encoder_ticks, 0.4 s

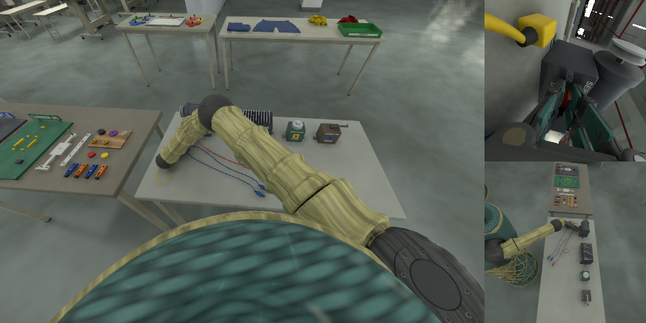R joints 88 -17 32 64 50 103 52, 875 77 901, 71 -71 -2, 2 -1 100, 13. Torso joints 761. Base. Head -14 54. Camera 118 -18 1600, 57 -14 -81, -24 -97 0
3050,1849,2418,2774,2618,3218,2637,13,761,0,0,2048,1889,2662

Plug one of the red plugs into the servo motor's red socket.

3059,1853,2418,2796,2612,3216,2646,0,761,0,0,2048,1889,2662
